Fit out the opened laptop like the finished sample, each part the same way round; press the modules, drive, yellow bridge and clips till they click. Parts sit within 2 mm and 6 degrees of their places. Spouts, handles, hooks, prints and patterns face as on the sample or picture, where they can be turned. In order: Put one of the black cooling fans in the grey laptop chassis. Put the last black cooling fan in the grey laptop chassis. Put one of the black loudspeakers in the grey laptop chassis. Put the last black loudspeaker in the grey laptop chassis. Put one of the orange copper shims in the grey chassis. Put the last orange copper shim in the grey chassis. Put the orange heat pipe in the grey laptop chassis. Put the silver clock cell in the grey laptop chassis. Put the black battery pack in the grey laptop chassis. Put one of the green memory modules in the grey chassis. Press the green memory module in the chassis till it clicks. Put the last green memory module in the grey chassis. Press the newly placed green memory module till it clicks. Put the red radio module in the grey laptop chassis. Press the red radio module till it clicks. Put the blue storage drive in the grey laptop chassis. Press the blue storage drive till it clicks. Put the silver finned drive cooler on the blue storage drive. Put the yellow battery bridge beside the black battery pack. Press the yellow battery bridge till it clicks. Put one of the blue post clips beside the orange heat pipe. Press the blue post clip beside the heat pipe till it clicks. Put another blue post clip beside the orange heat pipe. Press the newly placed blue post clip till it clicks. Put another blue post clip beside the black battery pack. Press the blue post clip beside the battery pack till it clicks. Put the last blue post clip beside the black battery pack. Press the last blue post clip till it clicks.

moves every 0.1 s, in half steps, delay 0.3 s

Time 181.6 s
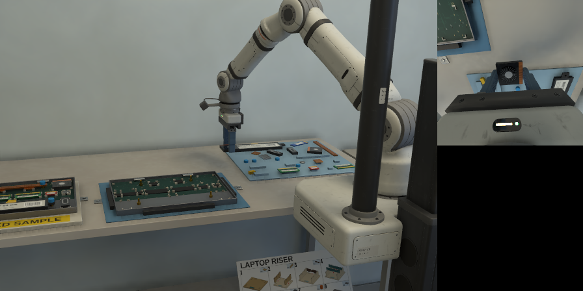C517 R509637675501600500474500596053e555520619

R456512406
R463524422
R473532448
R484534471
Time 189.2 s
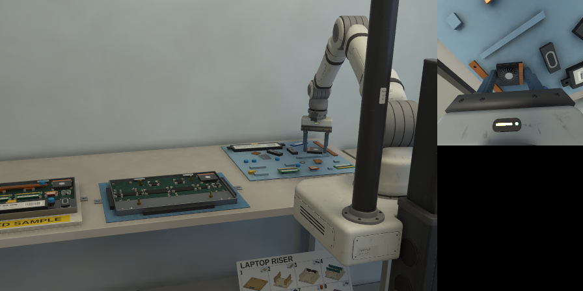C517 R591652719500600500402500521061e597535646

hold
R500502500500500500493
R500502500500500500504
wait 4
R500494500
R498484498
R492462494
R481442487500504500500
R458436474500508500500
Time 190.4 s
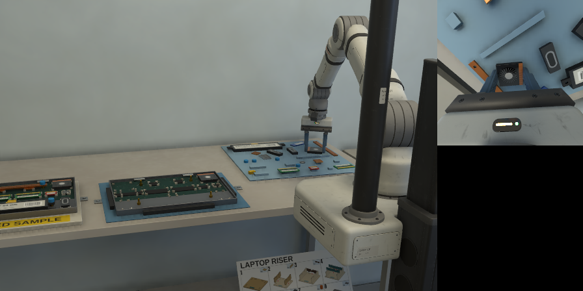C517 R591652720500600500402500521053e597535646

R436446462500512500500
R417466451500516500500
R407486443498518500500
R402496440498518500500
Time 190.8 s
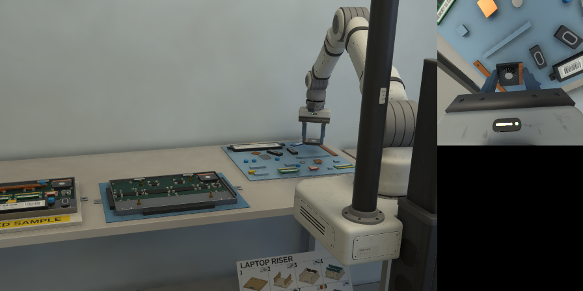C517 R586642717500600500403500524053e595528642

R400498440500518500500
R402500440500518500500
R402500440500518502500
R400500440500518502500
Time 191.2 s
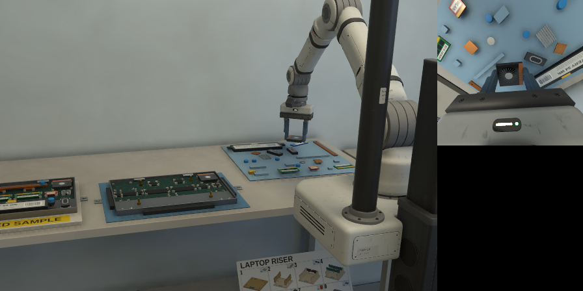C517 R567637705500600500407501536053e585520635

R400498440500518500500
R400498442498520500500
R402500442498520500500
R402500440500518500500
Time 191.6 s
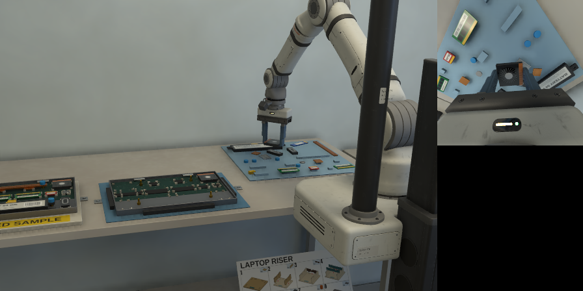C517 R546638693500600500412500548053e574517628

R400500440500518502500
R400498440500518502500
R402500442498518500500
R402500440498518500500
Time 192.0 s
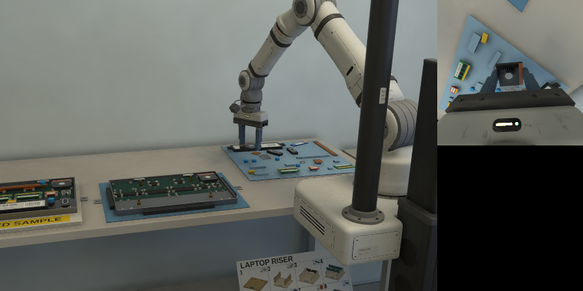C517 R525637680501600500420501560053e563516621

R400500440500518500500
R400498440500520500500
R400498442500520502500
R402500442500518502500
